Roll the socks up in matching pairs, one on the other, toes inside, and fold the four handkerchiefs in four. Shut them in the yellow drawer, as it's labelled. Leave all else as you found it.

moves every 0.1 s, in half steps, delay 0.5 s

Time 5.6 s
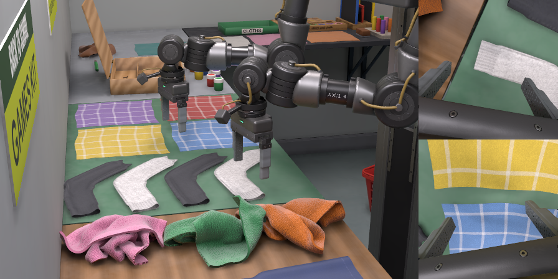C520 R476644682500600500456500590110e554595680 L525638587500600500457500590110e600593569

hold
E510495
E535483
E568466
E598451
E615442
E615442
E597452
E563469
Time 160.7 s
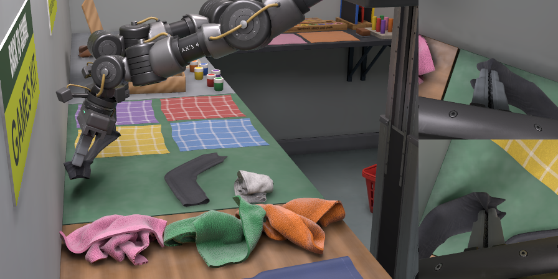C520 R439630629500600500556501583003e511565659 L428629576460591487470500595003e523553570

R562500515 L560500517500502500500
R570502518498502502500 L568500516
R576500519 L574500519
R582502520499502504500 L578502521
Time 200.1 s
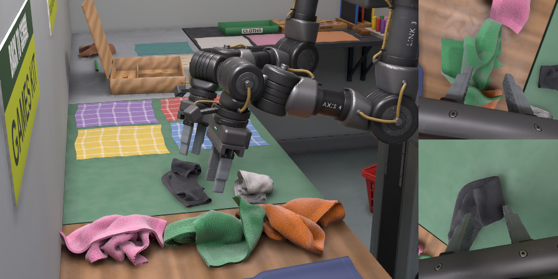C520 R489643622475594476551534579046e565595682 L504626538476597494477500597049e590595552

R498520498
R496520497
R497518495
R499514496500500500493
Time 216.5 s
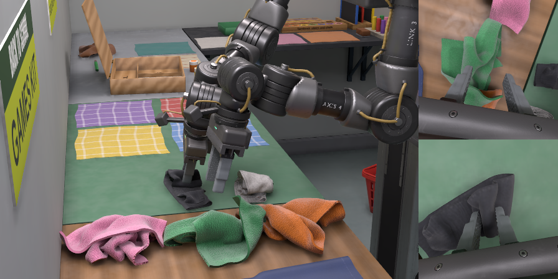C520 R488648600478594526495472596024e531578653 L504626538476597494477500597049e590595552

R500470498488502496500
R500474498486500496500
R500482500486500496505
R499488504484500498500
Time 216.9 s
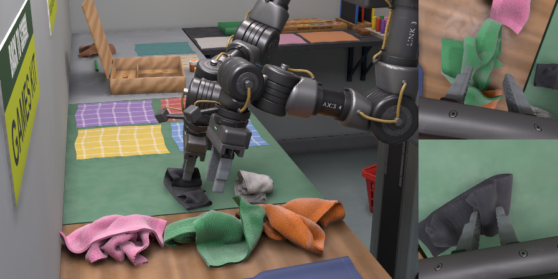C520 R488646600479595524495475597027e532579655 L504626538476597494477500597049e590595552

R501494506482500497504
R499496510478500497500
R498498514476500497503
R497498518476500497500
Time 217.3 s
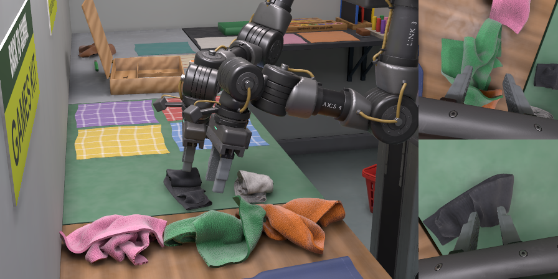C520 R488640600482597516495483598029e535582657 L504626538476597494477500597049e590595552

R497498518478500497500
R499498510486500498500e516506502
R499500504494500499500e494498497
R500500500e484494496
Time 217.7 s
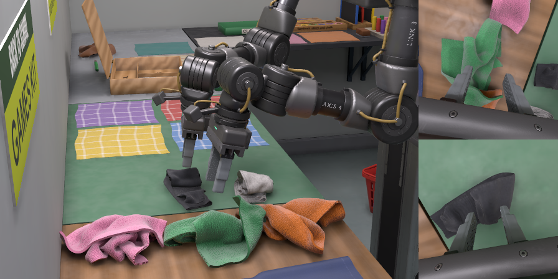C520 R488638601484599502495498600041e542587663 L504626538476597494477500597049e590595552

R500500500500502500504e484494498
R500500502498500500500
R499500506494500497500
R501500506494500497500
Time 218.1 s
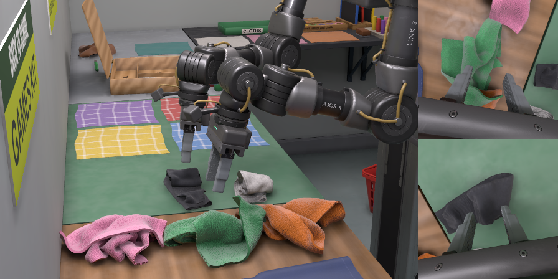C520 R487638604486598489495510599041e547589664 L504626538476597494477500597049e590595552

hold
hold
hold
hold
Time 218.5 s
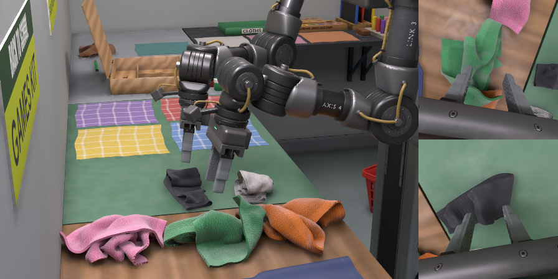C520 R487638604486598489495511599045e544588664 L504626538476597494477500597049e590595551

R497498510 L499500504
R491496521500500500497 L499500508
R485496536502502498500 L498500512
R481494546 L498500514
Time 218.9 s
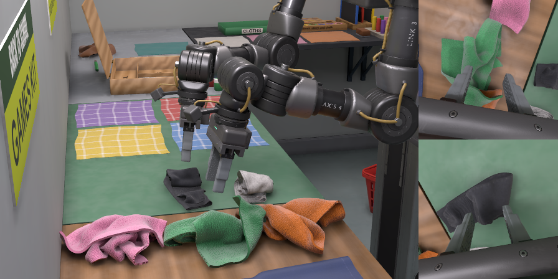C520 R487638604487598486495514599045e545588664 L504626538476597494477500597049e590595551

R487496534502502498500 L499498510
Re511504506
L500500500
R500500500e513506506
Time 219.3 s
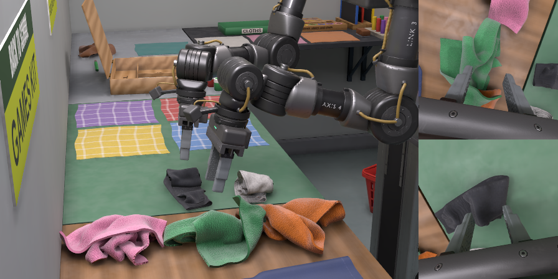C520 R486638607487598486496513599045e546589664 L504626539476597494477500597049e590595551

R491498523502502500500 L499500506
R482494554504502499500 L498500516500500500503
R473490575506504499500 L494500527
R472492583506504499497 L491502537
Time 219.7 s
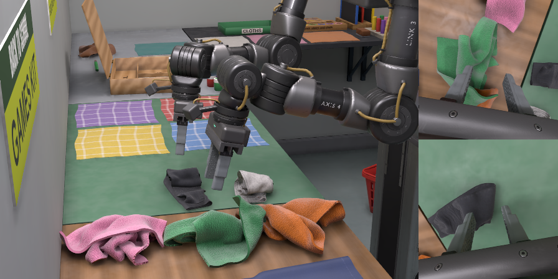C520 R484637613488599487497512599042e547589664 L503626541476597494477500597049e590595551

R472494581504504499500 L487502549500502500500
R477496576504502499500 L486504559500504500500
R482498572506502499500 L482508572500506500500
R486500571506500499500 L478510580500506500500
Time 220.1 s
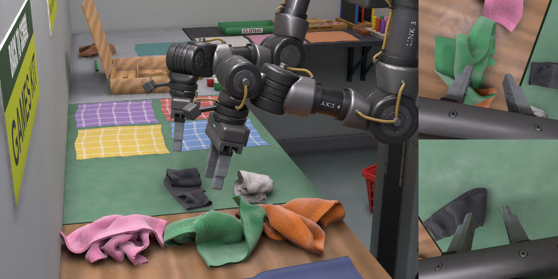C520 R481636619489599489498511599042e550590665 L503626542476597494477500597050e590595551

R487500573505498497500 L475510587500506500500
R487500575 L475512591502506500503
R487502575504498499500 L474514595502508500500
R489502577506498499500 L475514591500508500500
